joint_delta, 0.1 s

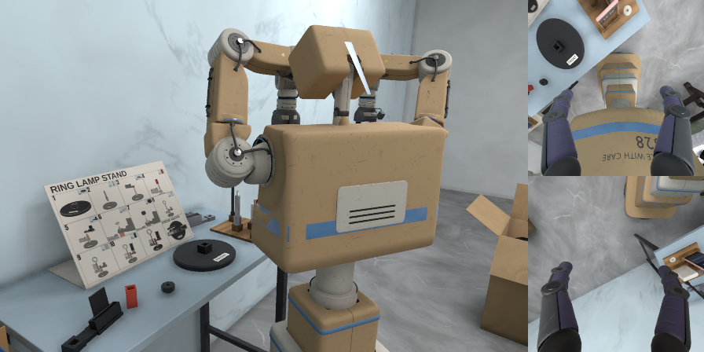R joints -21 146 45 101 -84 49 48, 354 -339 328, 0 1 -100, 0 100 1, 126, tips 0 -74 146, 0 74 147. L joints 150 -5 -101 92 -69 57 -78, 284 15 328, 0 0 -100, 0 -100 0, 126, tips 0 75 146, 0 -74 147. Torso joints 426. Base. Camera -721 532 555, 88 -39 -25, -40 -92 3

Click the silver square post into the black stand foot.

R501500501502500500501500 L500502502503500499502500 B531475467
